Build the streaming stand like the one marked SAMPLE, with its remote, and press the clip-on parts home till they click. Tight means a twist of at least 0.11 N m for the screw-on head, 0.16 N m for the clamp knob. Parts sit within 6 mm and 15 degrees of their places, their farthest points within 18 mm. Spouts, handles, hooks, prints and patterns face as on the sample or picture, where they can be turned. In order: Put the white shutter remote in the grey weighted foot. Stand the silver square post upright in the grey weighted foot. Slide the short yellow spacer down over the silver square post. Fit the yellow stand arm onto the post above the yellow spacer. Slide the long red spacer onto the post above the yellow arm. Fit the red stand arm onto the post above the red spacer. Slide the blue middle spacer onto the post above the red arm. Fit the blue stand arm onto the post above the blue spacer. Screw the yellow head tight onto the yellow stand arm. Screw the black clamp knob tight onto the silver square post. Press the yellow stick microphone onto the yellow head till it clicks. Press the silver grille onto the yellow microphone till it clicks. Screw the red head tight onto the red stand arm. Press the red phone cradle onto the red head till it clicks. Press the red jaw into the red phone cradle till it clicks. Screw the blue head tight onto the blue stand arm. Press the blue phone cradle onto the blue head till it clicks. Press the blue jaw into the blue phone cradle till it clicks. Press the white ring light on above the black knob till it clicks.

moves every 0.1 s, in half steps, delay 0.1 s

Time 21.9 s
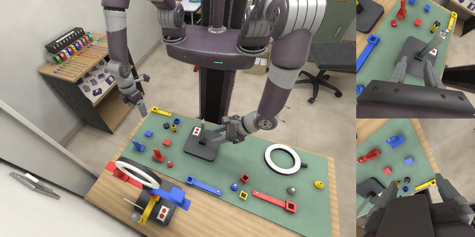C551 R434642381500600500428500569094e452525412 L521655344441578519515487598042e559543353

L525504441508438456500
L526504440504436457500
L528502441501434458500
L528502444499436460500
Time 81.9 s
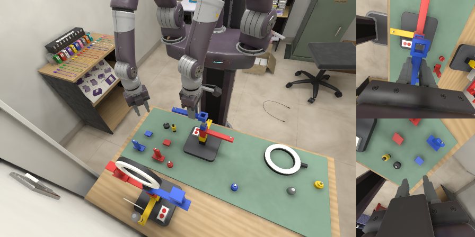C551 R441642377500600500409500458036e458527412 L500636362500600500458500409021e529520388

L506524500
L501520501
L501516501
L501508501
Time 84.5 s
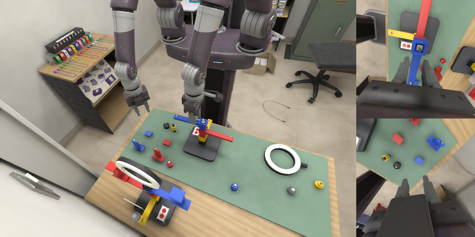C551 R441642377500600500409500458036e458527412 L501640361498600501458500409032e529522386

L539468485500464500512
L557494474500446500500
L571516468501434499500
L577526462501426499500
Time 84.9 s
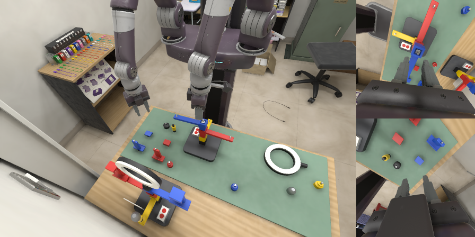C551 R441642377500600500409500458036e458527412 L508632358498600500481500402032e536517387

L578530464501422499500
L578530464500422500500
L580530465499424499500
L580530465500424497500
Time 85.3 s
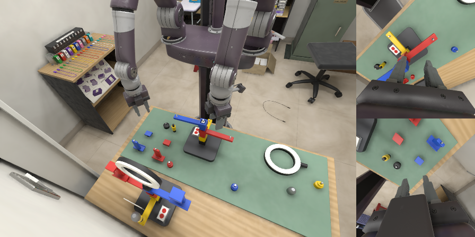C551 R441642377500600500409500458036e458527412 L523638350498600501534501406044e542519380

L578530464499422499500
L578532464500422500500
L578530464499424499500
L578530464500424497500
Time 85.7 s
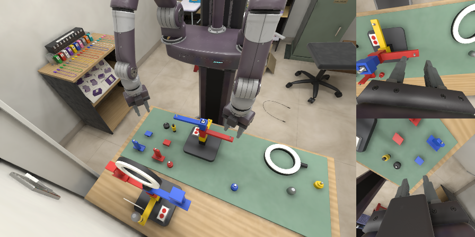C551 R441642377500600500409500458036e458527412 L539644342498600500579502438044e550524372

L579530462500422497500
L579530462500422500500
L582530462499424499500
L582530462499424499500
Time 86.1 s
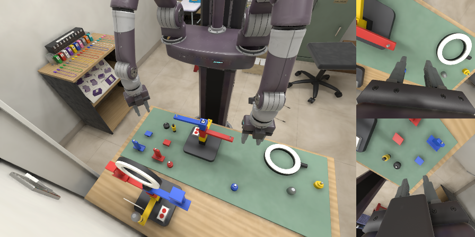C551 R441642377500600500409500458036e458527412 L555651334499600500599502489044e560530365

L584532460499422499500
L584532460499422499500
L585532459499422499500
L585532459499424499500
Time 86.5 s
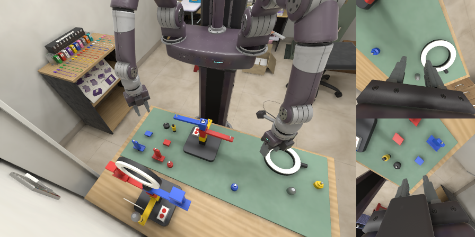C551 R442642377500600500409500458036e458527413 L572658326499600500590501543044e571537359

L588532459500424497500
L588534459500424497500
L589534457499422499500
L592534457499422499500
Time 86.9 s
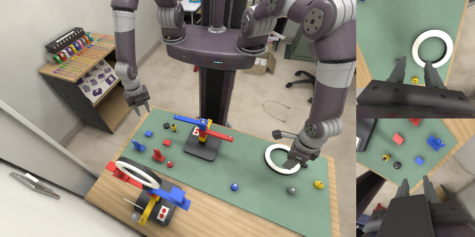C551 R442642377500600500409499458036e458527413 L589665317500600500555500584044e582548354

L592534457499424499500
L589534457499426499500
L585532459499430499500
L571526468499442499500
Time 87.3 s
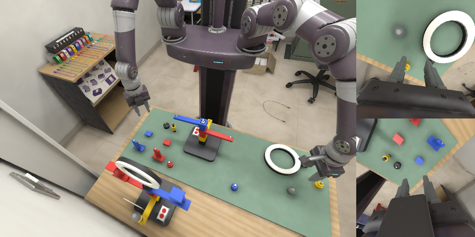C551 R442642377500600500409499458036e458527413 L608672308499600501504499600044e593562352

L552518477497458497500
L528510488497478497500
hold
hold
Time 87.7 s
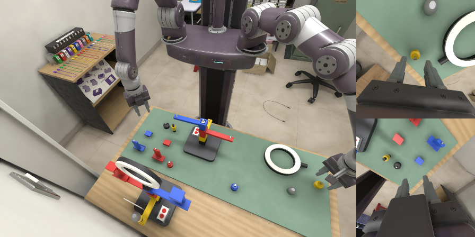C551 R442642377499600500409499458036e458527413 L619677302499600500472500596044e599574351

hold
hold
hold
hold
L497496500
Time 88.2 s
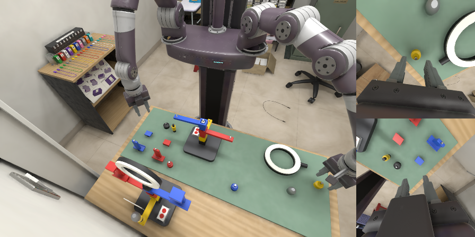C551 R442642377499600500409499458036e458527412 L619677302500600500472500596044e599574352

hold
hold
L500498503500498500500
hold
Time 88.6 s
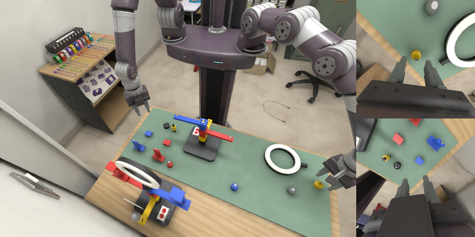C551 R442642377500600500409499458036e458527412 L619677302500600500472500596044e598574351

L497502503
L493516502
L489530500
L492538500
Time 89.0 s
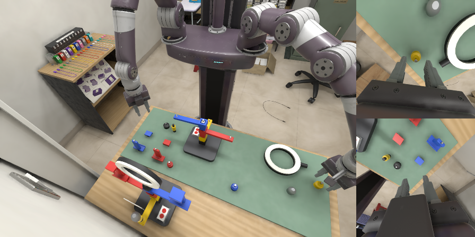C551 R442642377500600500409499458036e458527412 L618679302500600500471500596044e598575351

L496536502
L497530503
L499520501
L500510503
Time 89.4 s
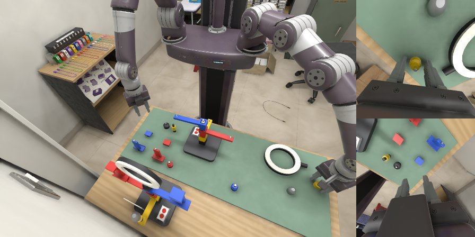C551 R442642377499600500409499458036e458527412 L618687302500600500471500596044e597583351

L500502503500500500460
L500498503500500500460
L499498501500500500467
hold
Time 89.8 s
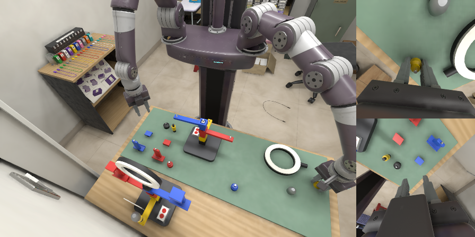C551 R442642377500600500409499458036e458527412 L618688302500600500471500596027e597586351

L497490503
L495474506
L483460515500498500500
L461462532500494500500
L437472553500490500500
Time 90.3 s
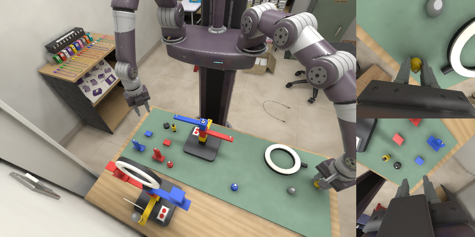C551 R442642377499600500409499458036e458527412 L616684303500600500471500596027e597579351

L415476571500488500500
L402476581500488500500
L395478585500490500500
L395478585500492500500
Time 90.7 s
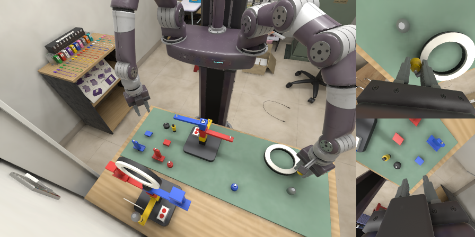C551 R442642377500600500409500458036e458527412 L601679315501600499464501593027e589562352

L395478585500492503500
L395478585
L395478585
L395478585500502500500
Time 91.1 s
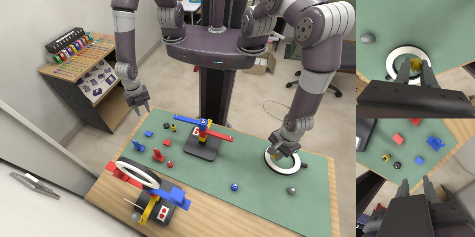C551 R442642377500600500409500458036e458527412 L580674333501600498459502591027e576550356

L394478587500506500500
L394478587499510501500
L394478587499514501500
L395480588500518503500
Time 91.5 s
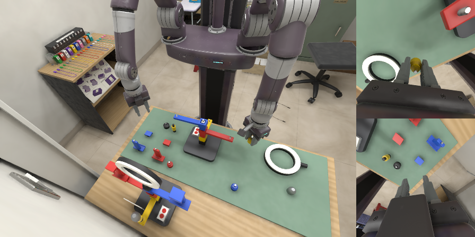C551 R441642377500600500409500458036e458527412 L558670349502600498462503593027e560543366

L394480590500522503500
L397480587500526503500
L401482585502526504500
L412484576502524504500
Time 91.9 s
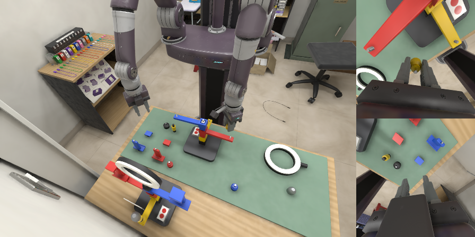C551 R441642377500600500409500458036e458527412 L537665366501600496476504597027e546539384

L431488559502520504500
L456492541503514503500
L479496522501506501500
hold
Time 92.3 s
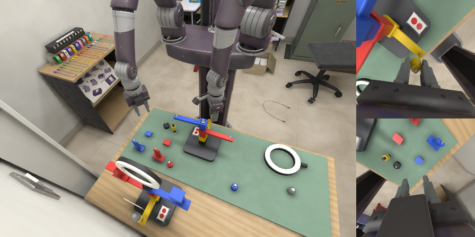C551 R441642377500600500409500458036e458527412 L523662378499600497490503599027e536536392

hold
hold
hold
L486506498500502503500
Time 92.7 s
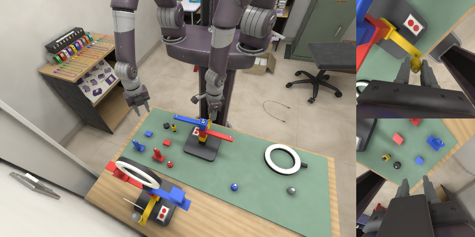C551 R441642377500600500409500458036e458527412 L522662379499600497491503600027e536536393

L473514494500504506500
L480516495
L496516499
L506514503
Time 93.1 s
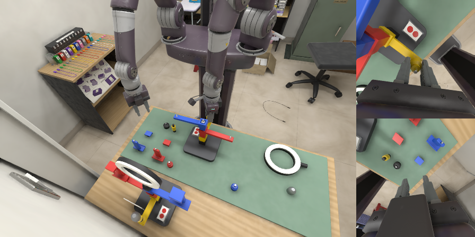C551 R441642377500600500409500458036e458527412 L519665378497600497492503600027e532538390

Re499500499 L509512503e504514498
R503498503 L504508501e504510501
L500506500e500506500
Le499502499
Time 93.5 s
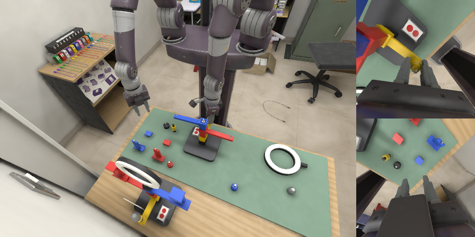C551 R441642377500600500409500458036e458527412 L520667378496600497492503600027e532541389

hold
hold
L500504500
L500506500499502501500
L500504500499518501500
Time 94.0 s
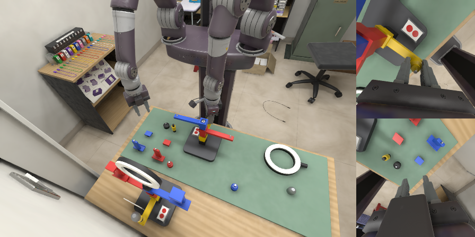C551 R441642377500600500409500458036e458527412 L520668378497600497492503600027e531541389

L501504499499540499500e491504489
L501504499497572497500
L500502497497598497500
L500502497494614497500
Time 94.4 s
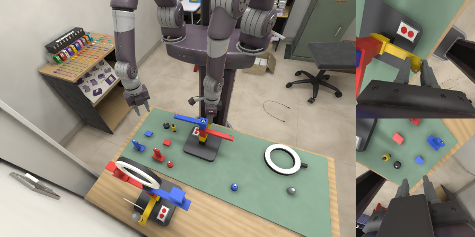C551 R441642377500600500409500458036e458527412 L520668378497600497520504598027e530541388

L500502497494616497500
L500502497494616497500
L500502494494616495500
L500502494494618495500
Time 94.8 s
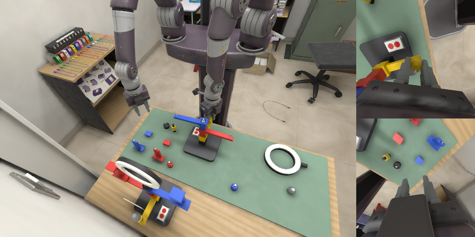C551 R441642377500600500409500458036e458527412 L520668379496600497585505553027e530541388

L498502496493618496500
L498502496494616497500
L498502496496616496500
L498504496494616495500
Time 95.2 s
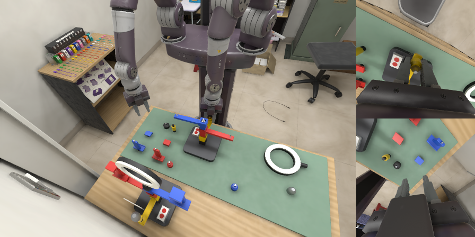C551 R441642377500600500409500458036e458527412 L520668379496600497596503473027e531541388

L498502496493616496500
L500502494493616496500
L500502494494618495500
L500504494494618495500
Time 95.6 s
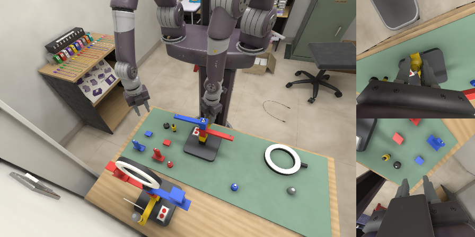C551 R441642377500600500409500458036e458527412 L520668379496600497545499411027e531541388

L498504496493616496500
L498502496493616496500
L500502494493616496500
L500504494494616495500
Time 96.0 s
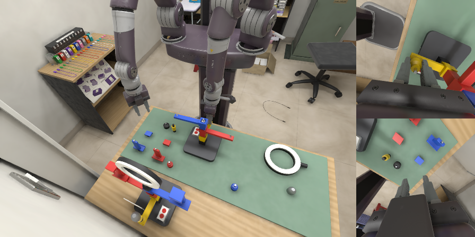C551 R441642377500600500409500458036e458527412 L519668379496600497465496406027e531542388

L498504496493616496500
L498504496493618496500
L500502494493618496500
L498502493493616496500
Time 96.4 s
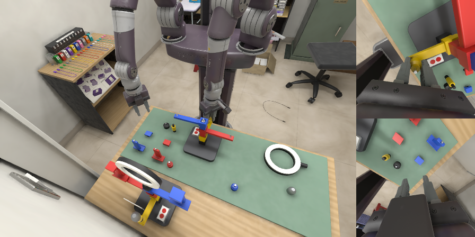C551 R441642377500600500409500458036e458527412 L520668379496600498407496463027e531542389

L498504493493612496500
L498504496494588497500
L498502496494560497500
L500500494496532499500
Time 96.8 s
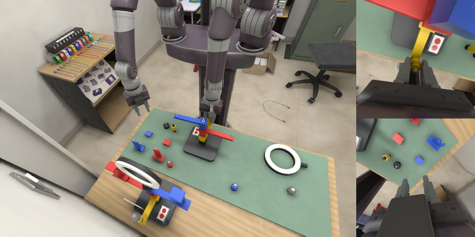C551 R441642377500600500409500458036e458527412 L520668379496600498407498536027e531542388

L500496494
L500494497
L501494499
hold
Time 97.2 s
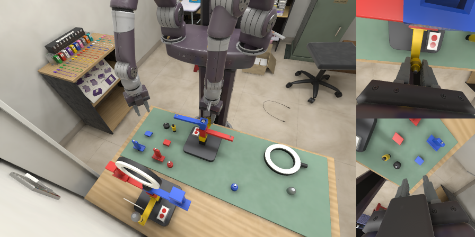C551 R441642377500600500409500458036e458527412 L519668378497600497413499549027e531541388

hold
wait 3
L503500503
hold
hold
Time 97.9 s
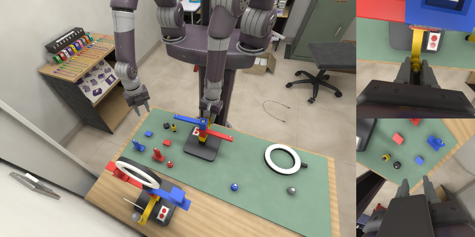C551 R441642377500600500409500458036e458527412 L520667378497600497413499549027e531540389

hold
L503486503510494501500
L503476506517484499500
L503478503514464500500
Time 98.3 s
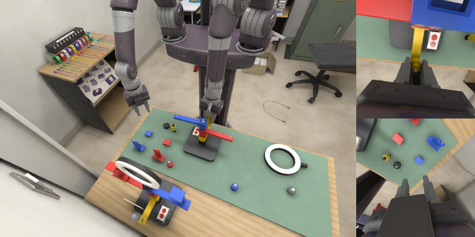C551 R441642377500600500409500458036e458527412 L520665378496600501411496546027e531540388

L504490504508444500500
L503496503504430498500
L503498503503426497500
L504498501503426497500
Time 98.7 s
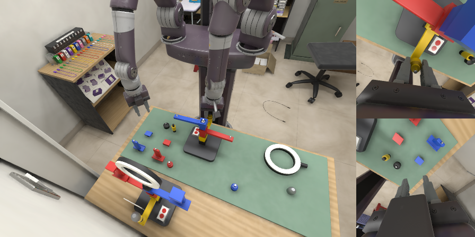C551 R441642377500600500409500458036e458527412 L520663379496600505400496506027e531537385

L504498501501426499500
L504498501501424499500
L503498503501426499500
L503498503503426497500
